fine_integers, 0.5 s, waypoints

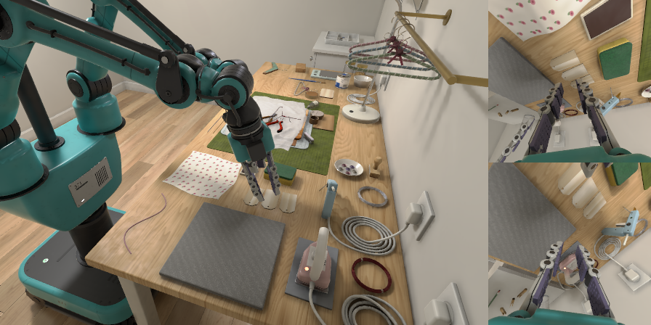R 744 -79 147, 31 8 -95, 79 54 30, 28. L 683 62 108, 38 -23 -90, 32 94 -10, 29. Camera 830 -562 579, -23 77 -59, 95 31 4
74436,-7870,14702,13701,25414,3257,2799,68267,6224,10772,4106,26782,-2357,2851

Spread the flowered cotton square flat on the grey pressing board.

64214,-1772,11807,5979,29944,1278,2800,60038,14765,10255,1394,31094,-121,2851
